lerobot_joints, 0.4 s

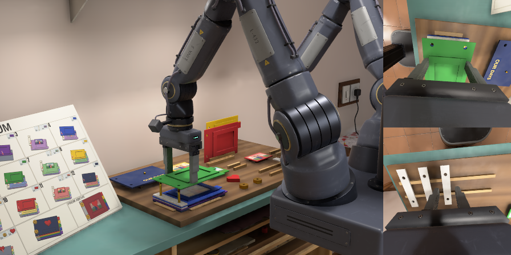R joints -9 32 -7 121 -33 31 32, 381 -186 60, 0 0 -100, -1 100 0, 36. L joints -26 31 -38 115 -2 36 -95, 405 246 93, 0 0 -100, 100 1 0, 83. Torso joints 580. Base. Camera -524 1078 519, 71 -67 -24, -69 -73 -2
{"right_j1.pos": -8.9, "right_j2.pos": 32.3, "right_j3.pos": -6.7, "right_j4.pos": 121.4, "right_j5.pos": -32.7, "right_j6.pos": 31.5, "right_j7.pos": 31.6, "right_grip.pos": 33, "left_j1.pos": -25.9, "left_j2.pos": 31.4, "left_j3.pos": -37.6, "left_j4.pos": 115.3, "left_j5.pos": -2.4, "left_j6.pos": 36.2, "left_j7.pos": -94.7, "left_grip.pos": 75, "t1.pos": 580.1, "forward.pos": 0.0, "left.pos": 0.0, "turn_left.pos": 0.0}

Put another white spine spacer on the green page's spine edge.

{"right_j1.pos": -9.0, "right_j2.pos": 33.8, "right_j3.pos": -7.4, "right_j4.pos": 121.5, "right_j5.pos": -33.4, "right_j6.pos": 29.8, "right_j7.pos": 32.2, "right_grip.pos": 33, "left_j1.pos": -24.9, "left_j2.pos": 32.7, "left_j3.pos": -37.0, "left_j4.pos": 115.7, "left_j5.pos": -2.0, "left_j6.pos": 34.3, "left_j7.pos": -94.9, "left_grip.pos": 66, "t1.pos": 580.1, "forward.pos": 0.1, "left.pos": 0.0, "turn_left.pos": 0.0}
